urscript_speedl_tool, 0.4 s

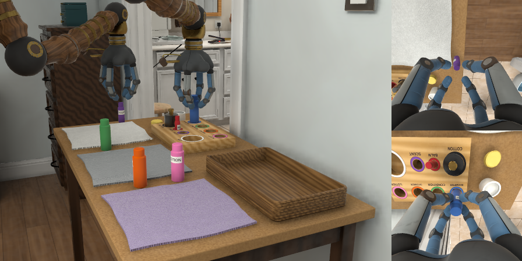R -7 310 1452, 0 100 0, 35 0 94, 26, tips 0 -24 179, 22 0 179, 0 22 178, -24 -1 179. L -277 301 1564, 0 100 0, -94 0 35, 44, tips 0 32 179, 32 0 179, 0 -32 179, -32 0 179. Base. Camera 408, 0 27 96, 100 0 0

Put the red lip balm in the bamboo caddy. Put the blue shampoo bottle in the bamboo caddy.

speedl(in_tool([0.000, 0.001, 0.025, 0.00, 0.00, 0.00]), a=5) # right
rq_move(240) # right
set_thumb([0.000, 0.000, 0.000]) # right
set_index([0.000, 0.000, 0.000]) # right
set_middle([0.000, 0.000, 0.000]) # right
set_ring([0.000, 0.000, 0.000]) # right
speedl(in_tool([0.000, 0.000, 0.000, 0.00, 0.00, 0.00]), a=5) # left
rq_move(198) # left
set_thumb([0.000, 0.000, 0.000]) # left
set_index([0.000, 0.000, 0.000]) # left
set_middle([0.000, 0.000, 0.000]) # left
set_ring([0.000, 0.000, 0.000]) # left
set_base([0.000, 0.000, 0.000])
